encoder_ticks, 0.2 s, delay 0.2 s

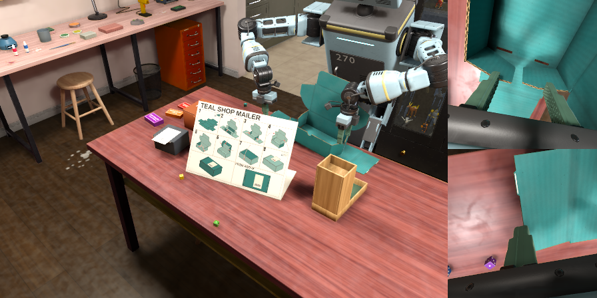R joints 112 59 -111 114 82 -64 -125, 437 -276 52, 1 11 -99, -1 99 11, 0. L joints 124 30 -118 110 89 -65 -11, 443 129 86, 0 0 -100, -100 0 0, 66. Torso joints 413. Base. Camera 1798 626 1006, -62 -53 -58, -64 77 -3
3327,2718,791,3340,2977,1322,631,0,3462,2389,701,3304,3056,1310,1925,66,413,0,0,2048

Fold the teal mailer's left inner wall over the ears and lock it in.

3322,2774,787,3403,2941,1321,700,0,3447,2357,707,3272,3054,1311,1869,66,413,0,0,2048
